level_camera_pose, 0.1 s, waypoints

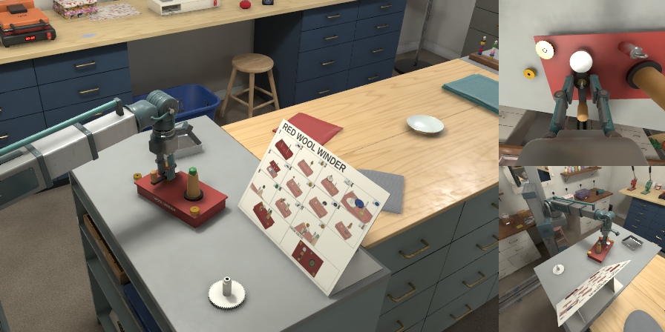R -220 906 1297, 0 100 0, 78 0 -63, 28. Base. Camera 986, 2 56 83, 100 -4 0
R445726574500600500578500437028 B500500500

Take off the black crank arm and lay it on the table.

R445725574500600500578500438017
